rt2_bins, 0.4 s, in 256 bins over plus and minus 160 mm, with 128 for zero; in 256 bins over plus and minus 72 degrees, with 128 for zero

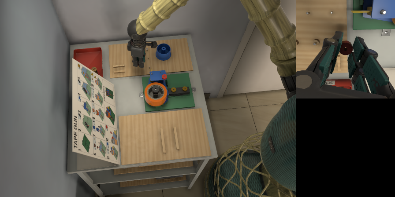R 680 -498 118, 1 0 -100, 28 96 0, 21. Base. Camera 682 320 1286, -2 -46 -89, -100 7 -1

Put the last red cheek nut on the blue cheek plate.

0 116 142 138 128 127 155 228 128 128 128
